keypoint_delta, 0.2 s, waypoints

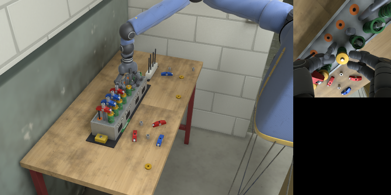R -101 1017 1471, 0 100 0, 92 0 39, 31, tips 0 -28 159, 15 26 160, -15 24 160. Base. Camera 1162, 0 60 80, 100 0 0

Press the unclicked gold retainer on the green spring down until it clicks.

R500500501496499496505500499t500501500i500501500m500502500 B500500500
